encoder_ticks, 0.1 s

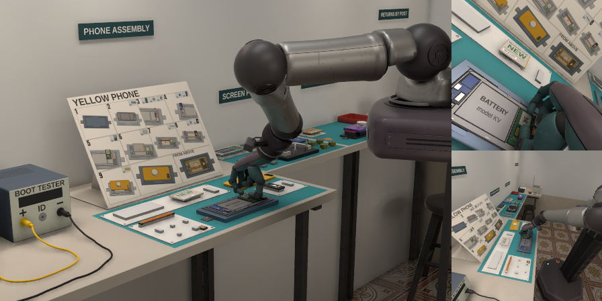R joints -35 93 -56 117 153 50 -86, 467 -145 12, 0 0 -100, 89 -45 0, 9, tips 17 29 106, 18 63 107, 7 44 66, -10 42 59, -21 40 54. Torso joints 830. Camera 58 1382 525, 28 -93 -24, -96 -29 0
1651,3101,1412,3381,3786,2620,1068,9,17,29,106,18,63,107,7,44,66,-10,42,59,-21,40,54,830

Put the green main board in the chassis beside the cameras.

1651,3101,1412,3379,3786,2620,1068,7,17,31,105,18,61,107,7,44,67,-10,42,59,-21,40,54,830
